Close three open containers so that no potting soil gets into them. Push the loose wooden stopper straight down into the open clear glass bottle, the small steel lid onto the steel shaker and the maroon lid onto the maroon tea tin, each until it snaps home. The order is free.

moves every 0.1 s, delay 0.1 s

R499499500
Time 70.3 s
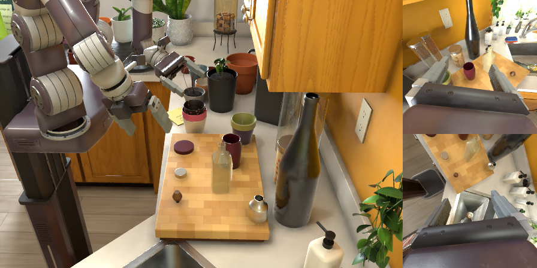C535 R471631433538590520589470467094e409539461 L496648524575534444435529430094e447559557

L498505501501500502500
L496514503503499506500
R500500501 L493524505504498510500
L491533506506497513500
L490538506507497515500
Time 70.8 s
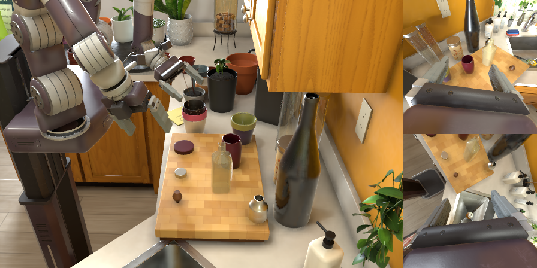C535 R471631433538590520589470467094e409539461 L494655525572544447433526430094e449561557

L490539506507497516500
L489539507507497516500
L489539508508497516500
L489538507508496516500
L488538507508496517500
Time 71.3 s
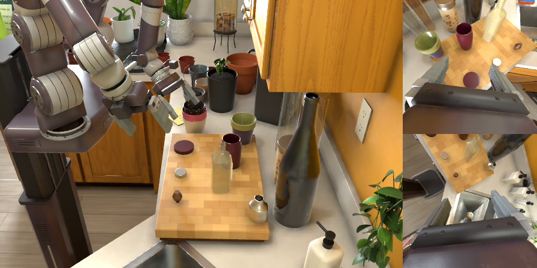C535 R471631433538590520589470467094e409539461 L489677529558569458431515429094e458567554

L489538507508497516500
L490538506507497516500
L491537505507497516500
L493536503508497516500
L496531501507497513500
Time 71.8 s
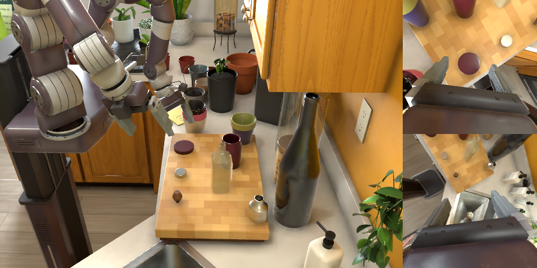C535 R471631433538590520589470467094e409539461 L484698531537588471432504426094e467577548

L498523500505498510500
L500513500503499506500
L499505500
hold
L499499500500500500500
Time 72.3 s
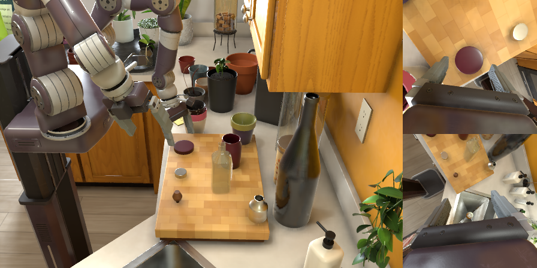C535 R471631433538590520589470467094e409539461 L484707531525594478434500425094e473583543

hold
hold
L500503500
L501508499
L503512499
L504515498
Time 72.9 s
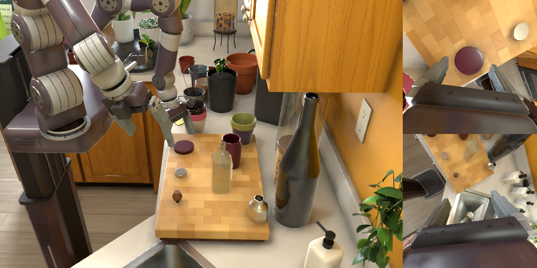C535 R471631433538590520589470467094e409539461 L484709531525594478434500425094e473585543

L503514498
L502511498
L501506499
hold
hold
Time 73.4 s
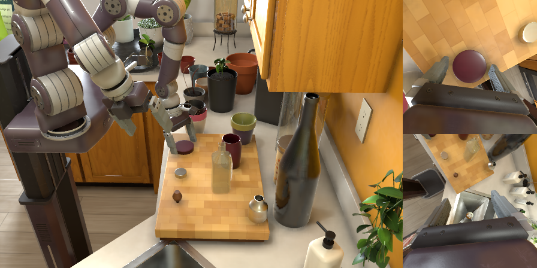C535 R471631433538590520589470467094e409539461 L486716530525594478434500425094e476592541

L499500501500500500460
L499500501500500500460
L499499500500500500460
L499499500500500500490
L499497501501499499490
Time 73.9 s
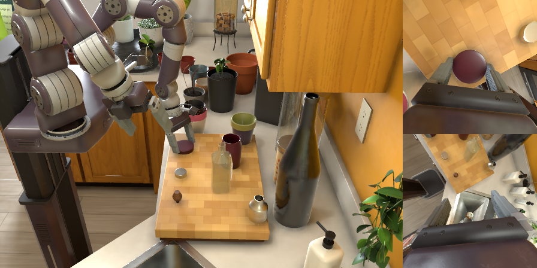C535 R471631433538590520589470467094e409539461 L486716530525594478434500425075e476592541

L500490502503496497490
L502482501505492496500
R498499500 L505472500506488496500
L508465499505485497500
L510463497504483498500
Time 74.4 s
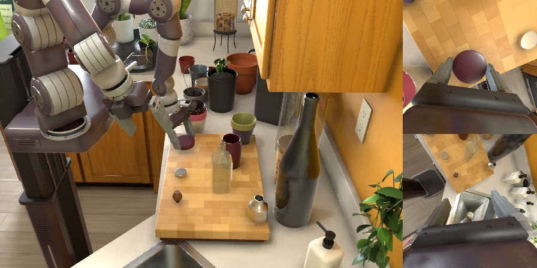C535 R471631433538590520589470467094e409539461 L487708530531594487443507418075e471585537

L514464494502483499500
L519468490500483500500
L523473486498482501500
L527478483497482501500
L530482481496483501500
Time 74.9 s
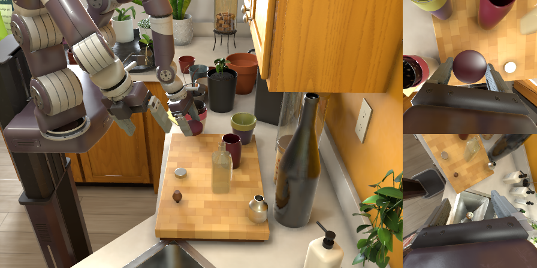C535 R471631433538590520589470467094e409539461 L496691525535594499472509405075e462568532

L531488480495483501500
L528492481495484500500
L523496484496487499500
L516498489497491499500
L508498495
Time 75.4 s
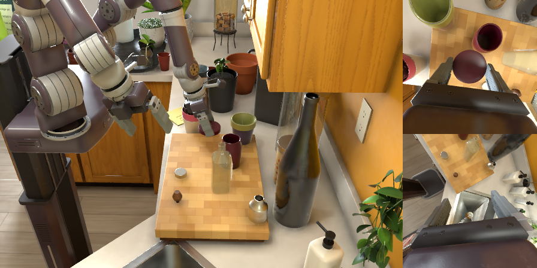C535 R471631433538590520589470467094e409539461 L510685515533594501500501400075e466567527

hold
hold
hold
hold
hold
L499499502
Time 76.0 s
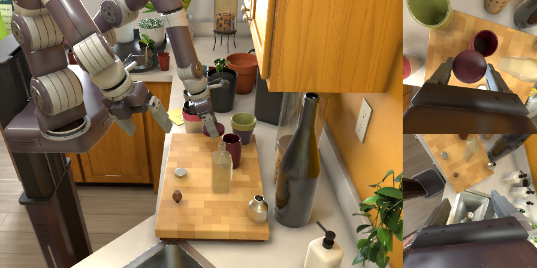C535 R471631433538590520589470467094e409539461 L513685513533594501504500400075e467567526

hold
L498498502
hold
L499499501
hold
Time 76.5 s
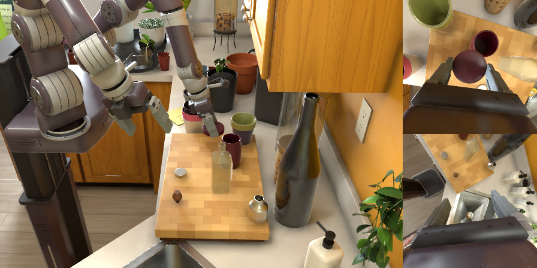C535 R471631433538590520589470467094e409539461 L513685514533594501504500400075e467567526

L504500498
L511500495
L520499491
L527499487500500500500
L527500486
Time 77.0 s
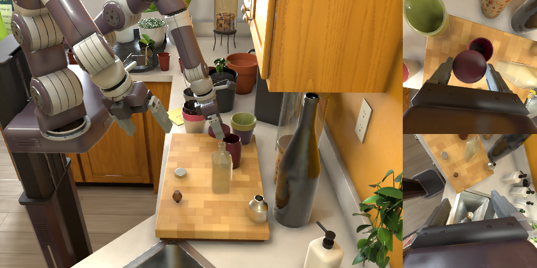C535 R471631433538590520589470467094e409539461 L519685511533594501504500400075e469569526

L522501488500500500500
L514503493
L506507497
L501510500
L500510501
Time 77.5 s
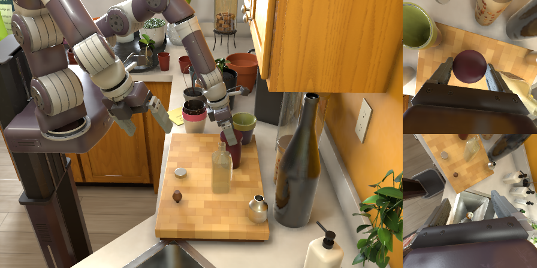C535 R471631433538590520589470467094e409539461 L528688506533594502504500400075e473575523

L499510501
L499511501
L498510501
hold
L498507501
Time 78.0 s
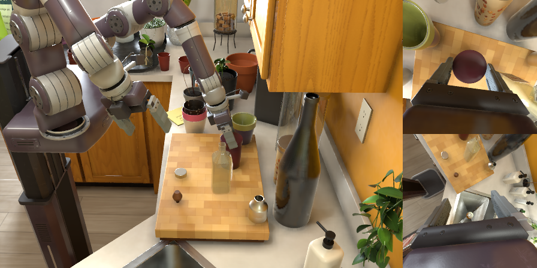C535 R470631433538590520589470467094e409539461 L528691506535594501504499400075e474578523

L498503501
L498499501
L498494501
L498493502
hold
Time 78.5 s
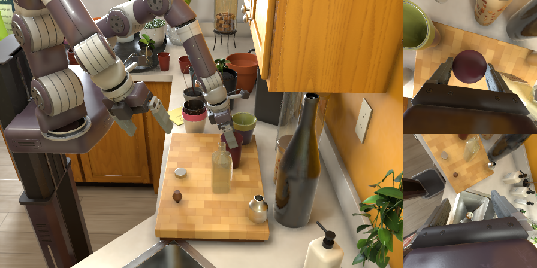C535 R471632433538590520589470467094e409539461 L528690506533594501504500400075e474577523

L498497501
hold
L499499501
hold
hold
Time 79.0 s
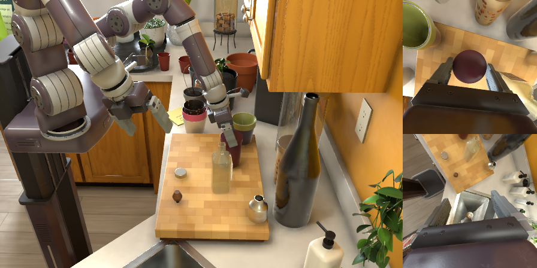C535 R471631433538590520589470467094e409539461 L528689506533594502504500400075e473577523

hold
L499501501
L499504501
L499505501
R499501501500500500497 L499503501500500500519
R500508504501503501500
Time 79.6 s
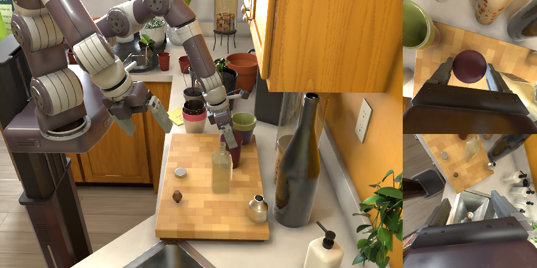C535 R471631433538590520589470467094e409539461 L528691506533594501504500400075e474578523

R501517508501506502493 L499499501
R502529513502509503500 L497492501
R503539517503512503494 L493485502
R503546519504515504500 L485479509500499500500
R503548519504516504493e532516484 L478478517501498500500e491486505
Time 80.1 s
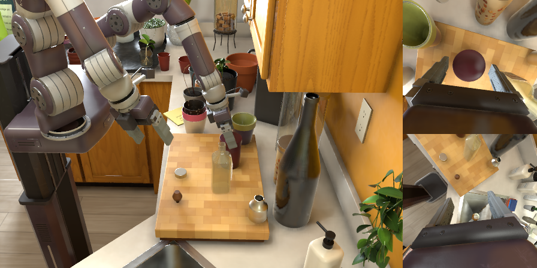C535 R473644438536591518586475455080e415540456 L527688506533594502504500400094e473576523

R503549520504516504500 L471483527502497500500
R502550521503516505494 L467489535503497500500
R502550521503516505500 L465493538503497501500
R503549520503516504494 L464494538503496501500
R504549519504516504500 L464494538503496501500
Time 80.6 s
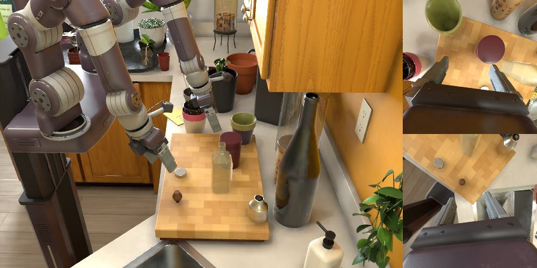C535 R476671448532593515571487430067e433553450 L513680520533594506508504400094e465563530

R504549519504515504494e526542505 L464495537503496501500e492492509
R505547517503515504500 L467496534503496501500e490488513
R505543513503514503500 L472496529503496501500
R505532509503511502500 L478497523503497501500
R504521506502507501500 L483498516
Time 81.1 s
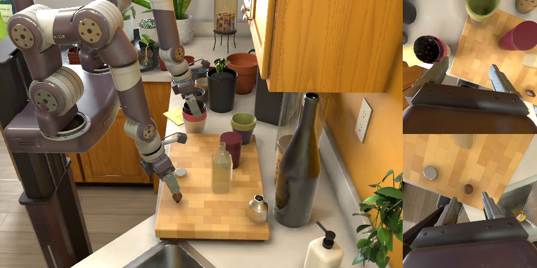C535 R479698457528595514549498413055e445576453 L496677538531594513515508402094e459556537

R502510503 L490499509
R500502501500501500497
L498500501
hold
hold
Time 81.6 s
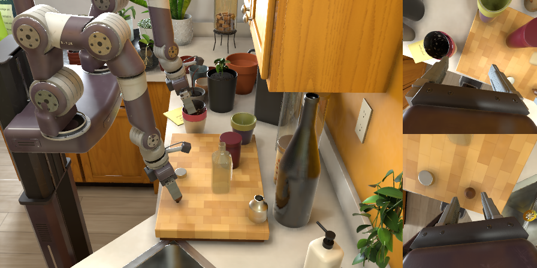C535 R480703459527595514544500410052e448581454 L492677542531594515517510402094e457555539

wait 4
R498499500 L498499500
hold
hold
hold
R500505502
R502512503
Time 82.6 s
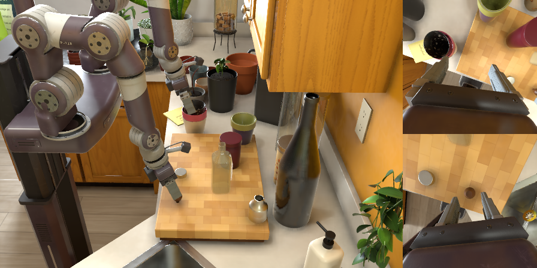C535 R480704459527595514544500410052e448581454 L492677542530594515517510402094e457555539

R504516503
R504517503e509517502
R504514503e509514501 L499500500
R502510502e506510501
R501505501e503506501
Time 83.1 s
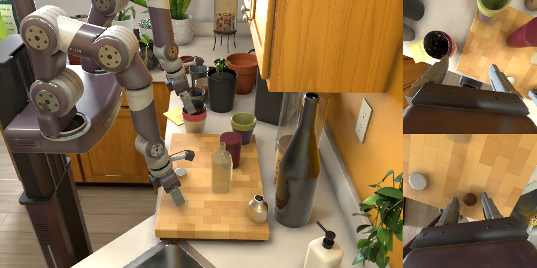C535 R483712460527595514544500410052e451589454 L492677542530594515517510402094e457555539

Re500502501
hold
R499499500500500499460
R499499500500500499460
R499499500500501500460
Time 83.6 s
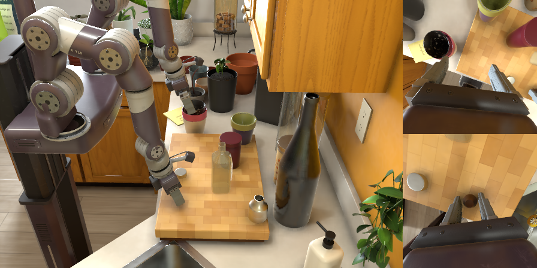C535 R483713460528595514544500410030e452590454 L492677542530594515517510402094e457555539

hold
R499498501500500500500
R499490501500499500500
R500480501
R501468502500498500500
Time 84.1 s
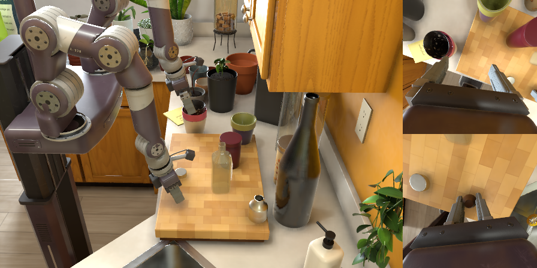C535 R483709460528595514544500410029e451586455 L492677542530594515517510402094e457555539

R503458502500497500500
R506452503500496500500
R508450505500496501500
R513450508500496501500
R518452509500496501500
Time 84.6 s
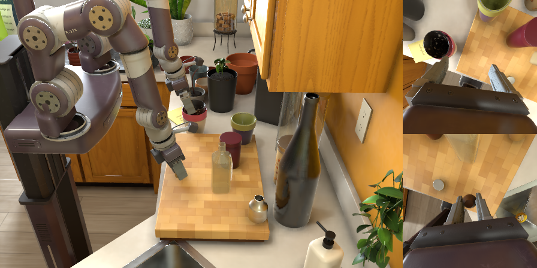C535 R486686462527595514549499413029e450568455 L492677542530594515517510402094e457555539

R523460511501497501500
R526467513501497500500
R530473514501497500500
R533478515500497499500
R531484514
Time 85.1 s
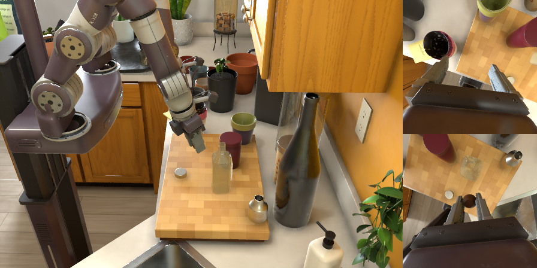C535 R500668468525595517554500416029e452552459 L492677542530594515517510402094e457555539

R525491511500498500500
R515497507
R507499503
hold
R498499500500500499500
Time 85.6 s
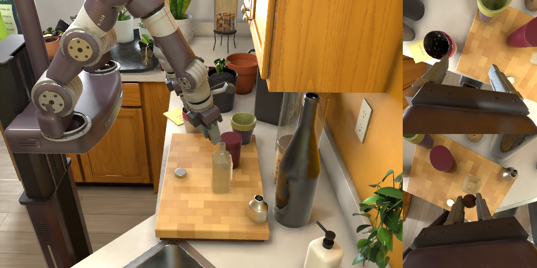C535 R510665472525595517556500417029e455553461 L492677542530594515517510402094e457555539

hold
hold
hold
R507500504
R515501508
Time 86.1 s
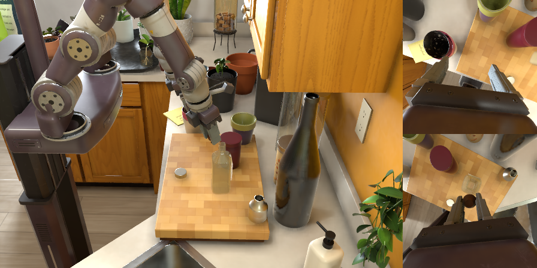C535 R510665472526595517556500417029e455553461 L492677542530594515517510402094e457555539

R516504509
R514505507
R508507504
R501510501
R499511500
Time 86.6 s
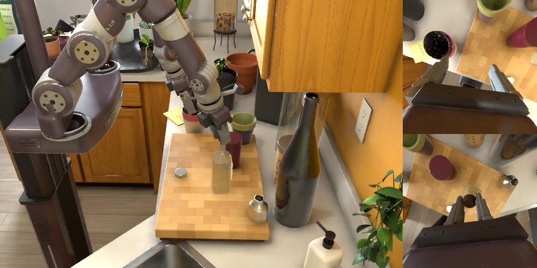C535 R517668476525595517556500417029e460557463 L492677542530594515517510402094e457555539

R498511500
R499510500
R499510500
hold
hold
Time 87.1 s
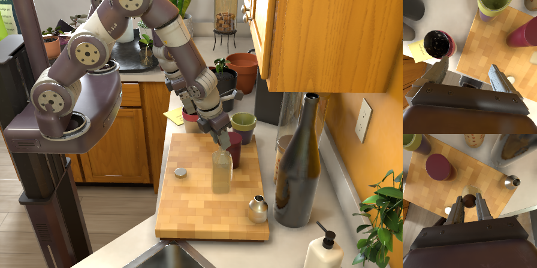C535 R517672475527595517556499417029e463560463 L491677542531594515517510402094e457555539

R498505500
R498501500
R498497501
R498493501
R498493500
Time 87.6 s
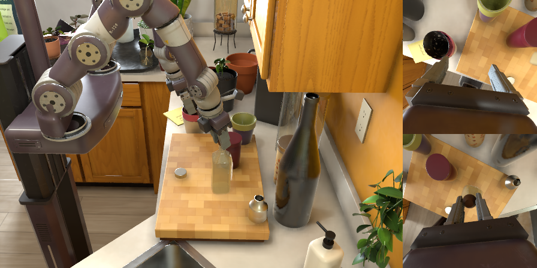C535 R517672476525595517556500417029e463560463 L492677542530594515517510402094e457555539

R498495500
hold
hold
hold
R499501500
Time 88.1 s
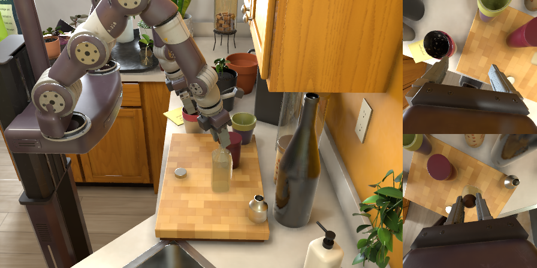C535 R517670476526595517556500417029e462559463 L492677542530594515517510402094e457555539

R499504500
R498504500
R498502500500500500523
hold
hold
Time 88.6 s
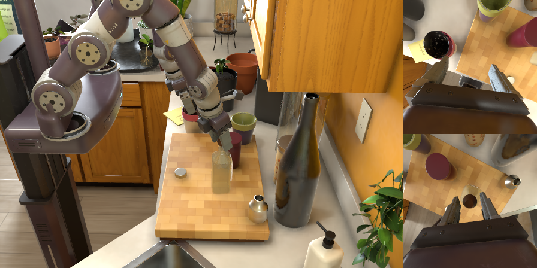C535 R517672475526595517556500417052e463560463 L492677542530594515517510402094e457555539

hold
R499498500
R497490499
R493481498
R483473501
R473471506500498500503
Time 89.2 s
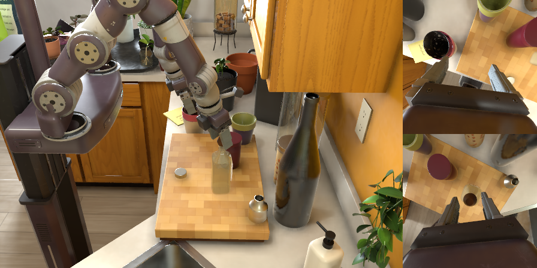C535 R516668475526595517556500417052e460557463 L492677542530594515517510402094e457555539

R463483513501497499500
R457500519501496499500
R461516518501495500500
R469527513501495500500
R474534509500496500503
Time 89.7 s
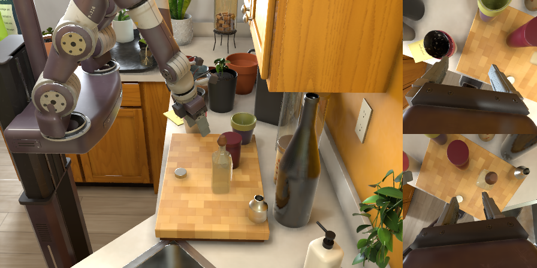C535 R498664482526594520560500420055e448549466 L491677542530594515517510402094e457555539

R475538507500496500500
R475541506501496500500e491538503 Le501500500
R474545507501495499500e486544501 Le502500500
R475548507501495499503e488547502 Le502500500
R481547508501496499500
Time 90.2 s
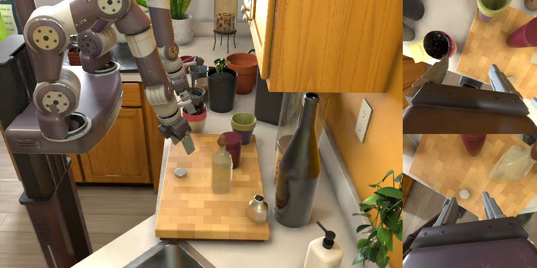C535 R487685487526594523566500425058e448566468 L492677542530594515517510402094e457555539

R488543508501496499500
R494532506
R498521505500498500500e507519504
R499510503e507508503
Re502502501
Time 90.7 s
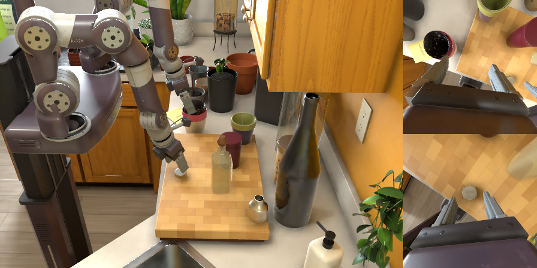C535 R482705490525593525571500429061e447585470 L492677542530594515517510402094e457555539

hold
hold
R500505501
R502511503
R503514504
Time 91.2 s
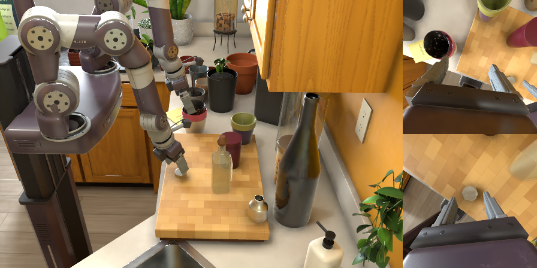C535 R482707491525594525571500430061e449588471 L492677542530594515517510402094e457555539

R503515505e509514505
R502513504
R501509503
R500504501
R499501500
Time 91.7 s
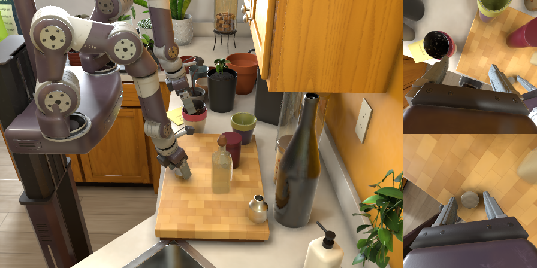C535 R484714493525594525571500430061e452593473 L492677542530594515517510402094e457555539

hold
R499499500500500500460
R500499500500500500460
R499499500500500500460
R499499500
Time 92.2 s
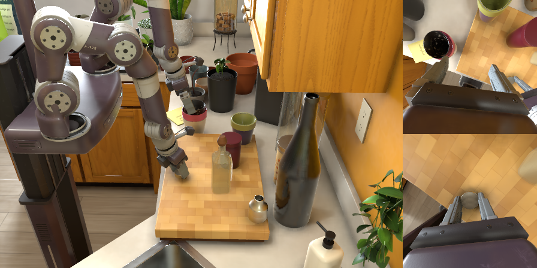C535 R484714493525594525571500430040e452593473 L492677542530594515517510402094e457555539

R499498500
R500491498500502499500
R501483494500504499500
R504475485500506500500
R507470475500508500500
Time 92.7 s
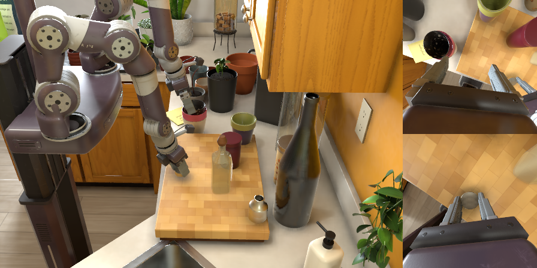C535 R485709491527593524568500427040e450587471 L492677542530594515517510402094e457555539

R510472465500509500500
R512477458500510501500
R514482454499511501500
R517485453499511500500
R523487456499511500500
